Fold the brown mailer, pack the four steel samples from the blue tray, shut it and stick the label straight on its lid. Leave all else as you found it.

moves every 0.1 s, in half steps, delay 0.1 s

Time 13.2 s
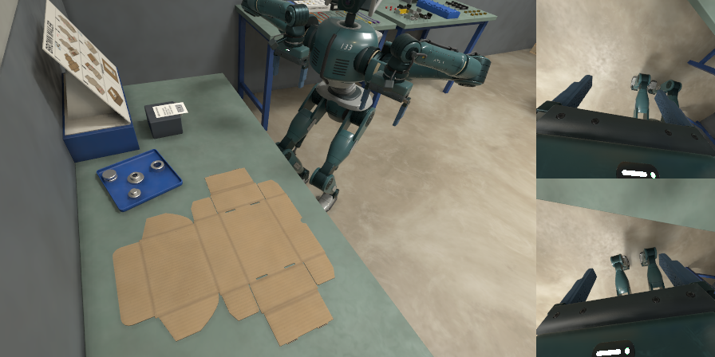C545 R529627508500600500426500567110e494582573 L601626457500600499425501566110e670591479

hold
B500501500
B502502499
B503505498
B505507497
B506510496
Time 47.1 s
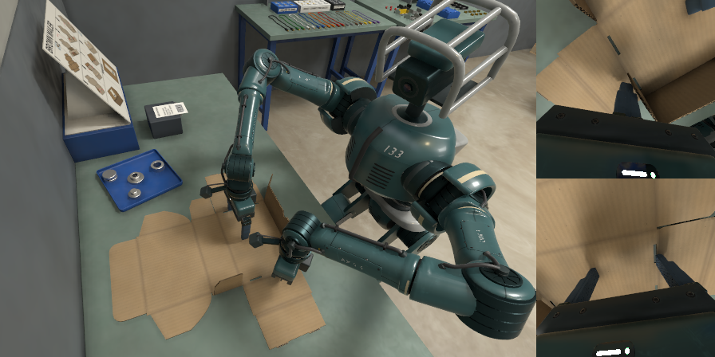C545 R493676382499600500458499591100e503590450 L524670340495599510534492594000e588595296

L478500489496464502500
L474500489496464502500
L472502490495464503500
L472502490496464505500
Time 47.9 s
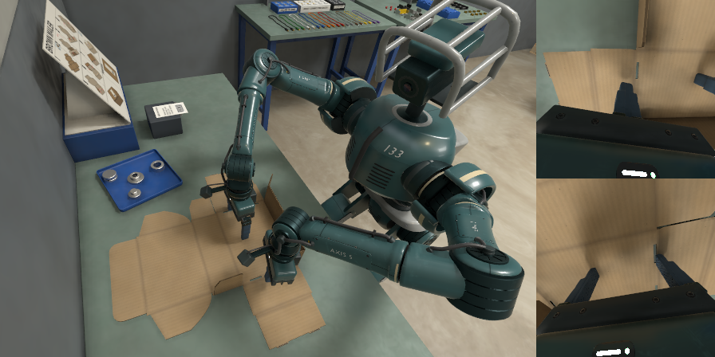C545 R493676382499600500458499591100e503590450 L514669335488599499478499598000e583591301

L484504499497480504540e490490512
L495506507498494505540e499496503
L499504512496500506540e501496502
L499504512498500505540e501494502
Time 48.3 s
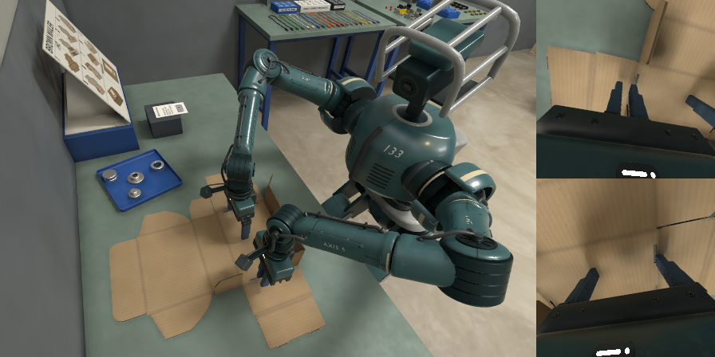C545 R493676382499600500458499591100e503590450 L511670335485599494462500592017e580589304

L499506512498500505540
L499506512496500506540
L499506512496500506540
L501508511498500505540
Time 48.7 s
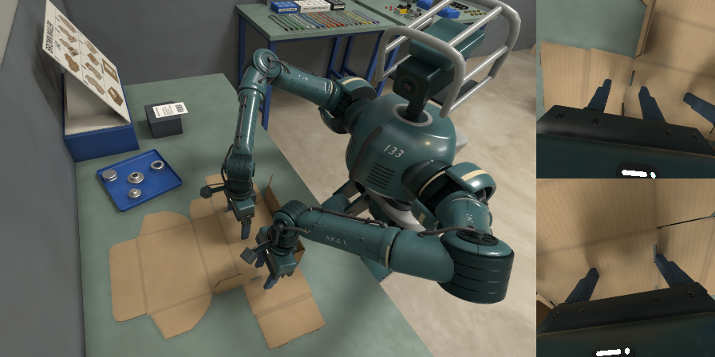C545 R493676382499600500458499591100e503590450 L511670338480598491462500592053e580588305

L507514510499500503540
L514520509500500500537e503512492
L512520505e503522487
L505518502e501520488
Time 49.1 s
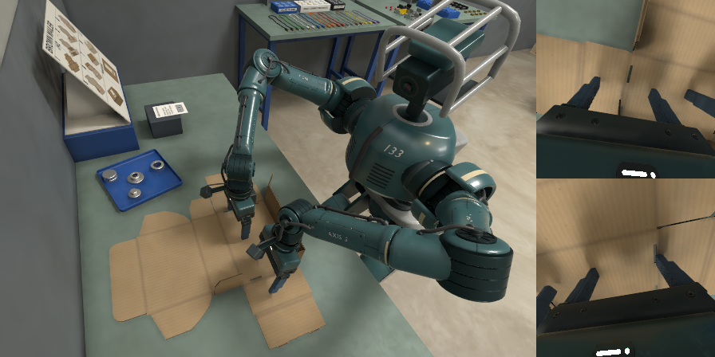C545 R493676382499600500458499591100e503590450 L513673340478597490462500592089e580588304

L500518500
L499520498
L499520498
L499526498
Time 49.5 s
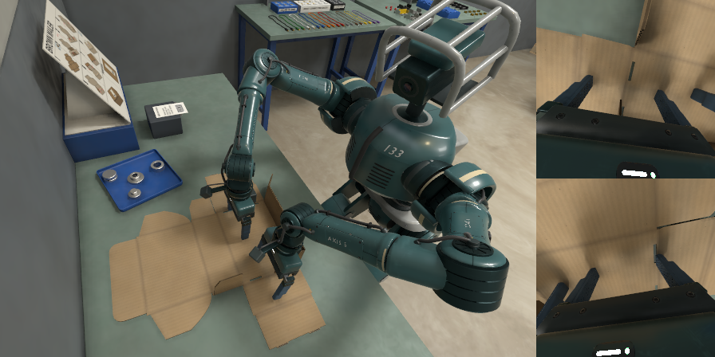C545 R493676382499600500458499591100e503590450 L514675341477597491462500592108e580591303

L499528498
hold
hold
R504486503
R507444505500498496460e511468521
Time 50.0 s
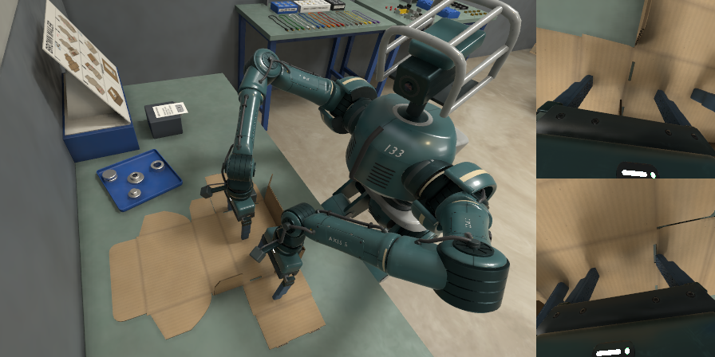C545 R494676382499600501458499591100e503590450 L514676341477597490462500592108e580592303

R522416516497498499460 L499528498
R545422531500498500460
R560438539500500500460
R568450544500500500460e526454550
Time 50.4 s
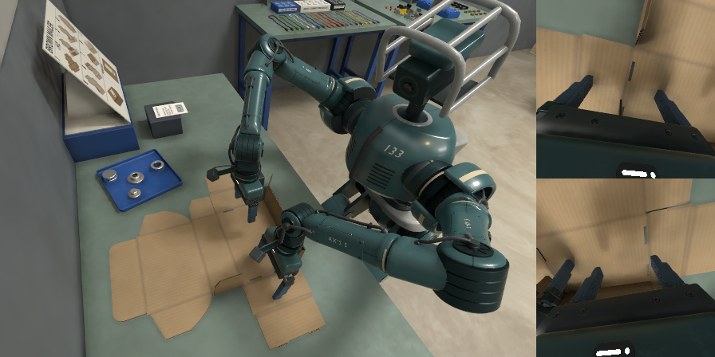C545 R499661386500600500457500590079e506582457 L514676341477597491462500592108e580592303

R575466549501500497460e527458549
R578486552501500497460
R575514549502500499460
R563540544502500499460
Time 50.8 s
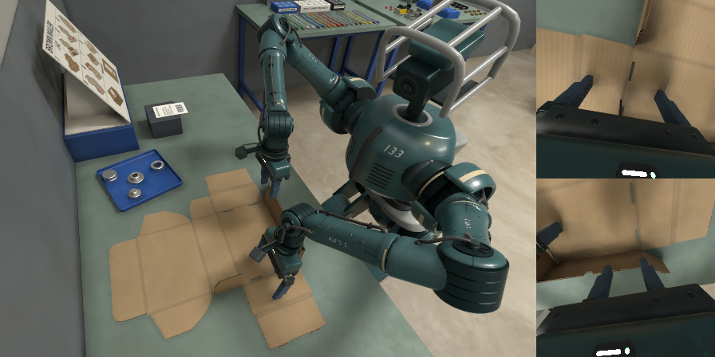C545 R516653397499600499457500590043e512573468 L514676341477597491462500592108e580592303

R535564538501502497466
R507580535e487518500
R489574544501504497500e485522514
R479556556500506500500e475544549
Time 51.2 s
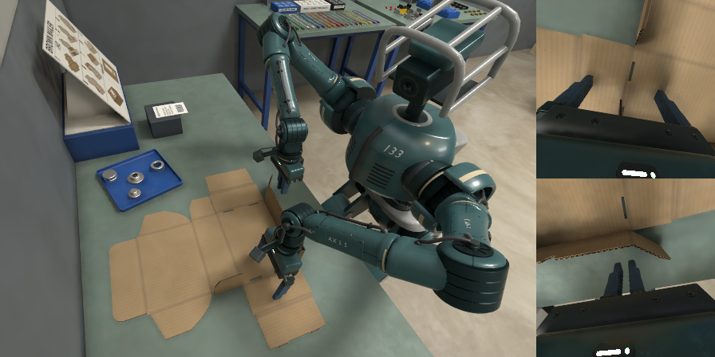C545 R525666406500600500457500590007e511574470 L514676341477597491462500592108e580592303

R459532555500506500500e472562577
R437516544e479568581
R421506521497500499500e487558558
R418502497495500498500e490538530
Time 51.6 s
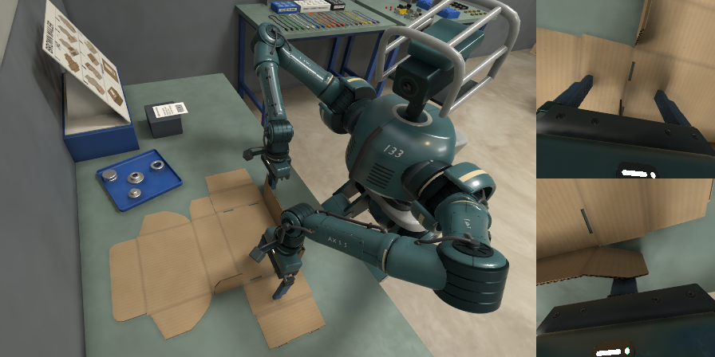C545 R517674418500600499461501592000e506586485 L514676341477597491462500592108e580592303

R426496470494500496500e490520498
R439490448491500496500e488512477
R462478434488500495500e489502465
R483474428488500495500
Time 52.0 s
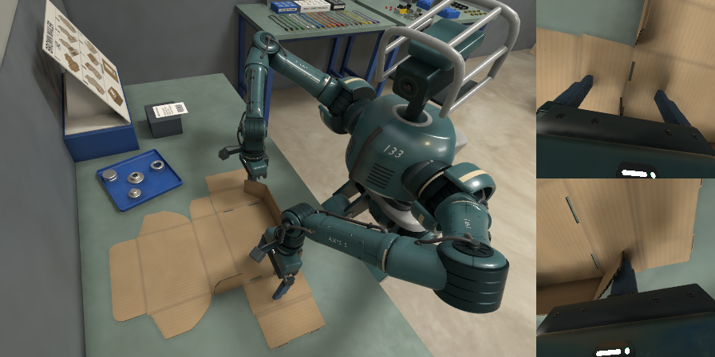C545 R501673413503600494461507592000e503592486 L514676341477597491462500592108e580592303

R505494427487500496500
R524518434488500495500
R542526447489500497500
R553526459492500497500e497500468
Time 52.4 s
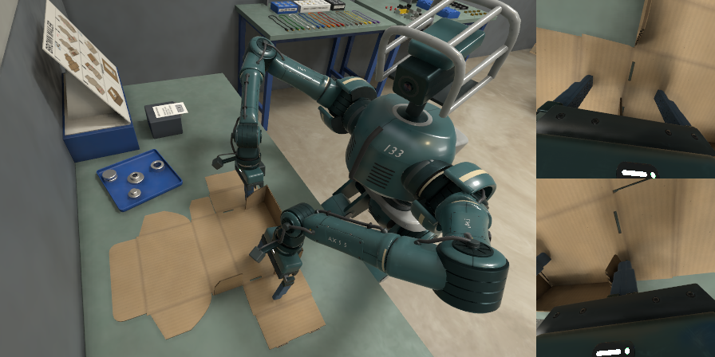C545 R502671397507599485461517591000e501593477 L514676341477597491462500592108e580592303

R551516476
R540506491
R521502498499500498500
R498502501
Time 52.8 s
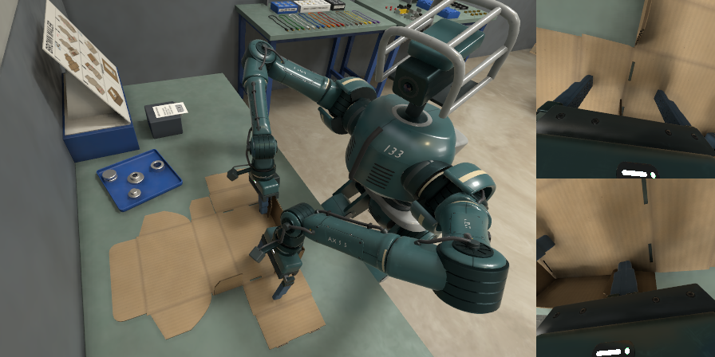C545 R513674392508598482461520590000e500593471 L514676341477597491462500592108e580592303

R463500510502500499500
R431496524505500502500
R431492545508500503500
R443490559512500505500e508492538
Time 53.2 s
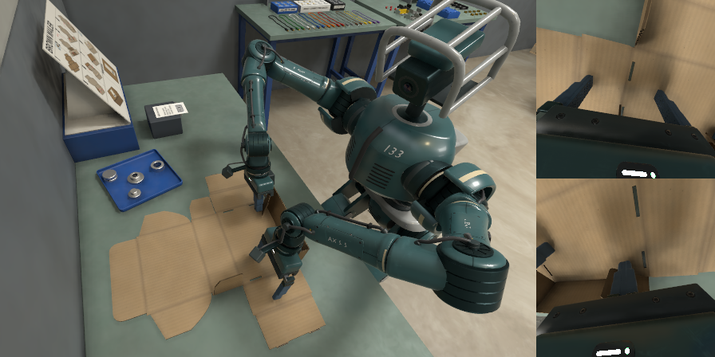C545 R504673396507598484461518590000e500594477 L514676341477597491462500592108e580592303

R444482553512500505500e511484526
R438474536511500503500e507490519
R423478521511500503500e501500502
R413486511508500503500e495504487
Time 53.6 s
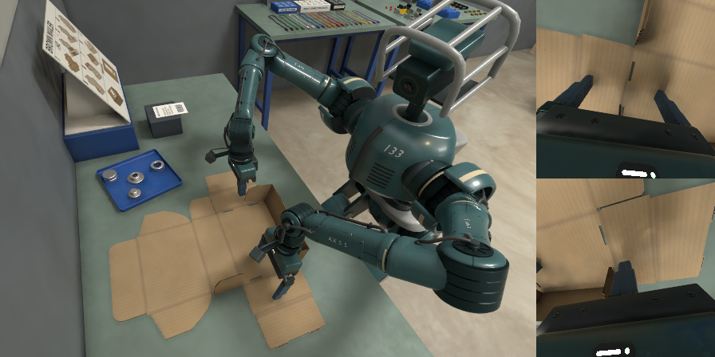C545 R493669406504599490461510591000e502592481 L514676341477597491462500592108e580592303

R411490505508500503500
R411490505508502503500
R411494505507500505500
R415502505507500505500
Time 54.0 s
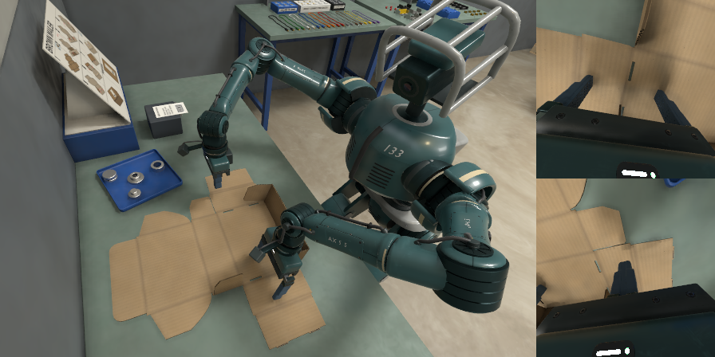C545 R474666408503600496461504592000e500594477 L514676341477597491462500592108e580592303

R441536503e491518469
R469566500503500501500
R487558500
R495532498
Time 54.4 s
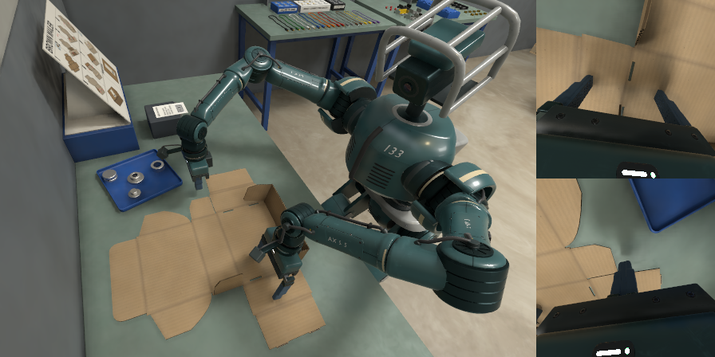C545 R461672409501600500461500592000e498599471 L514676341477597491462500592108e580592303

R499518498
R499516498
R497512499
hold
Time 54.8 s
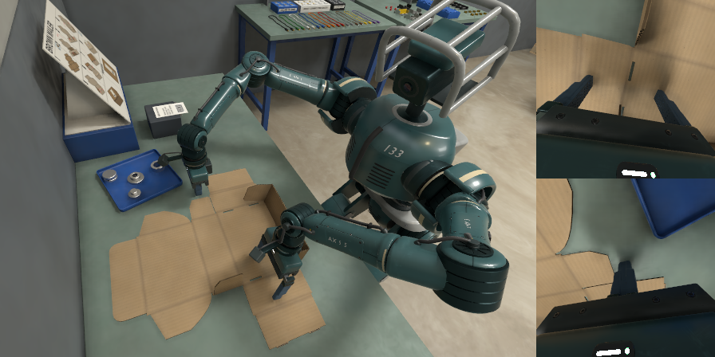C545 R461677409500600500461500592000e498601470 L514676341477597491462500592108e580592303

hold
R497504499
R500502496
R505502484
R510504472
R507504478
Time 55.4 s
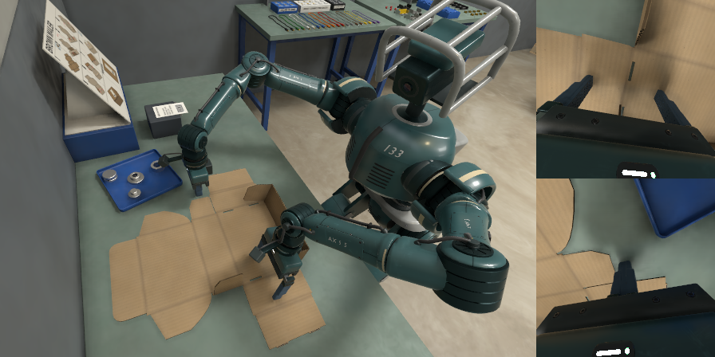C545 R462677407500600500461500592000e498601469 L514676341477597491462500592108e580592303

hold
hold
R501500493
R501494493
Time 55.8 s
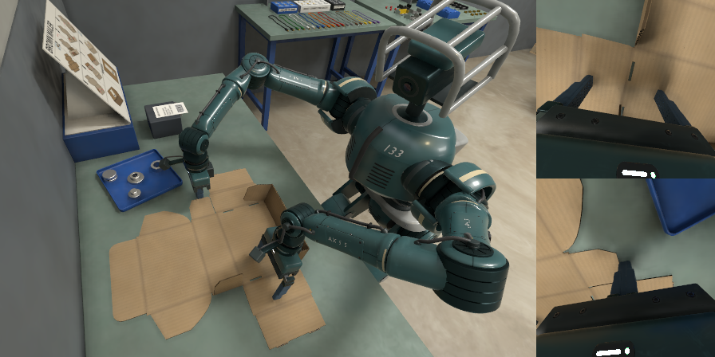C545 R462677405500600501461499592000e497601468 L514676341477597491462500592108e580592303

R502486490
R502480490
R503474487
R503470485
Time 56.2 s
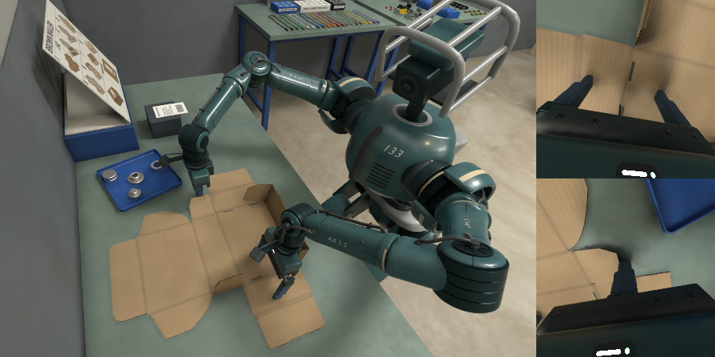C545 R463673405500600501461499592000e498600468 L514676341477597491462500592108e580592303

R506470481
R505478484e505484493
R496500502
R489524522
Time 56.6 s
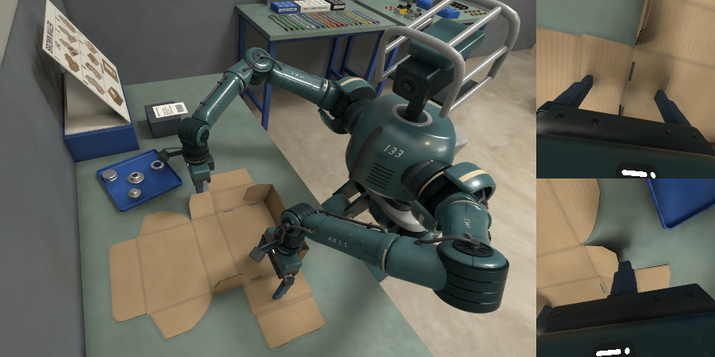C545 R463668403500600501461499592000e499597467 L514676341477597491462500592108e580592303

R488544524
R493548513
R496532502
hold
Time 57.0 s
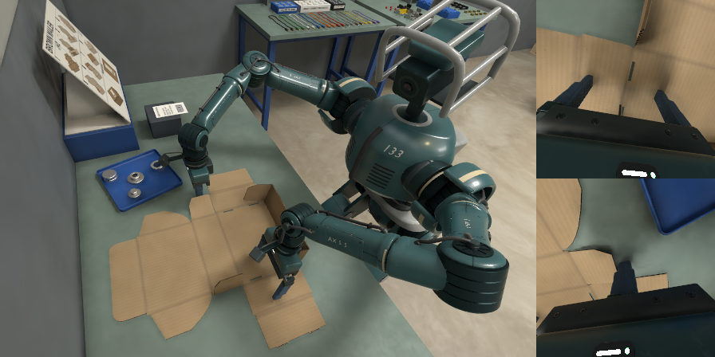C545 R462676407500600500461500592000e498601469 L514676341477597491462500592108e580592303

hold
R497502499
hold
hold
R497504499
R495506498
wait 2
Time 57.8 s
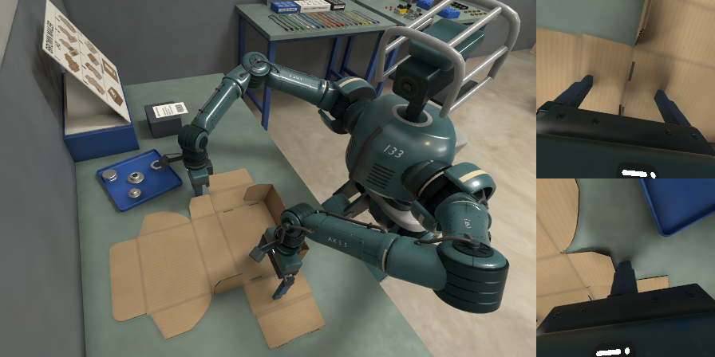C545 R461676407500600500461500592000e497601469 L514676341477597491462500592108e580592303

hold
R502500490
R505496484497500499500
R503490485486500494500
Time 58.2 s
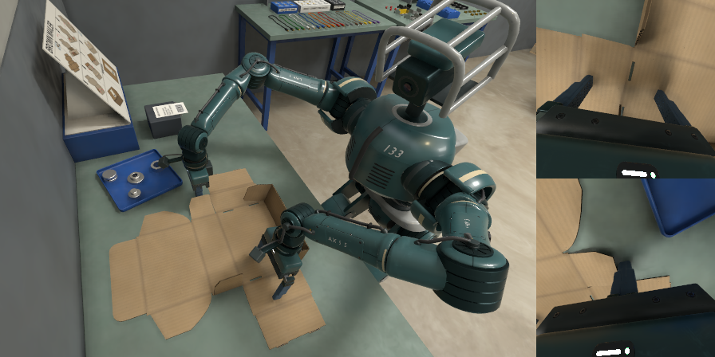C545 R462676406500600500461500592000e497601469 L514676341477597491462500592108e580592303

R501484488476500488500e501506533
R503482487470500486500e502508539
R503480485469500487500e502510539
R508476476472500490500e500512527
